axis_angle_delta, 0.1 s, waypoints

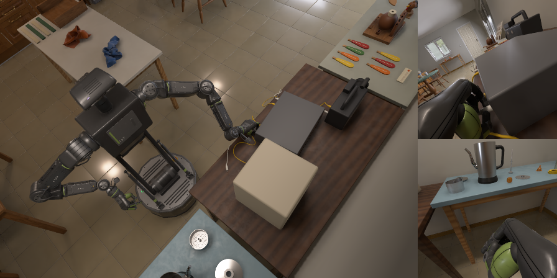R 260 -216 40, 34 57 -75, 85 -52 -1, 0, tips 21 44 80, 17 48 124, 6 44 75, -10 41 66, -22 39 60. L 475 566 31, 21 35 -91, 8 -94 -34, 0, tips 15 -37 105, 19 -57 108, 7 -45 62, -10 -43 56, -22 -42 51. Base. Camera 989 -110 1501, -42 27 -87, 72 68 -14

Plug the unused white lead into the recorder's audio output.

right position: 0.1 0.0 0.0; rotation: 0.17 -0.60 0.78 0.6; thumb: 0.1 0.1 0.1; index: -0.1 0.0 0.0; middle: 0.0 0.0 0.0; ring: 0.0 0.0 0.0; little: 0.0 0.0 0.1
left position: -0.2 0.1 0.0; rotation: 0.18 0.14 -0.97 0.7; thumb: 0.6 -2.5 -1.9; index: 0.6 2.6 -2.1; middle: 0.0 0.0 0.0; ring: 0.0 0.0 0.0; little: 0.0 0.0 0.0
base: 0.0 0.0 0.0
